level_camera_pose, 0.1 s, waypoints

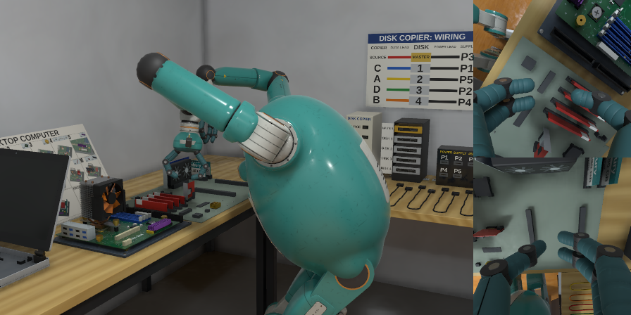R -111 313 1954, 0 100 1, 47 -1 88, 14, tips 0 -16 146, 12 15 146, -12 14 147. L -166 386 1615, -10 98 -18, -99 -12 -5, 40, tips 0 30 130, 12 -27 130, -12 -27 131. Base. Camera 500, 0 19 98, 100 1 0
R472578739500600501547499588014t500500500i500500500m500500500 L459596654490598482401488495040t500500500i500500500m500500500 B500500500

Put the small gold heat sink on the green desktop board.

R472578738500600501547499588013 L472607667488597477403494525042t500503501i500502500m500502500
